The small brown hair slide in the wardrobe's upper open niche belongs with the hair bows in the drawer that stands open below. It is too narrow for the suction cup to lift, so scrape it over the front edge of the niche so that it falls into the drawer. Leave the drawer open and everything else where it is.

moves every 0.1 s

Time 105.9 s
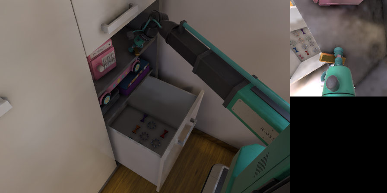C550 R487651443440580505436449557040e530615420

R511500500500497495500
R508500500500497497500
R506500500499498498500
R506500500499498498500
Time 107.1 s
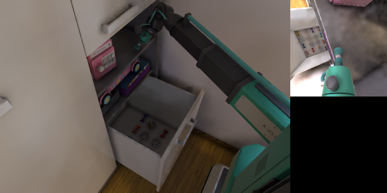C550 R494647442443581489428456554040e534611426

R518490484492493499500
R528491478491492496500
R534491474490492494500
R536491472490492492500
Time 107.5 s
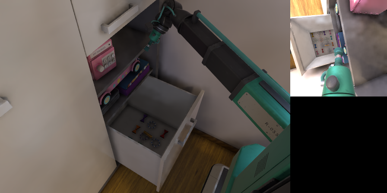C550 R506643432450582472420468550040e541608425

R535492473491492492500
R531493476492493493500
R524494483494495495500
R515496490496497497500
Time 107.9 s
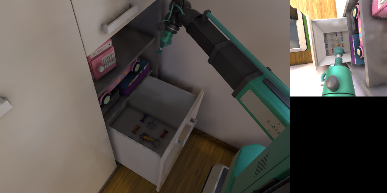C550 R517640423460582459413480546040e548605421

R508498495498498498500
hold
hold
hold
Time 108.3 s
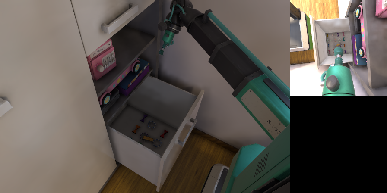C550 R519640422461582458412482545040e549604420

hold
hold
hold
hold
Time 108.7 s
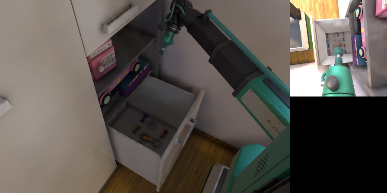C550 R519640422461582458412482545040e549604420

hold
hold
hold
hold
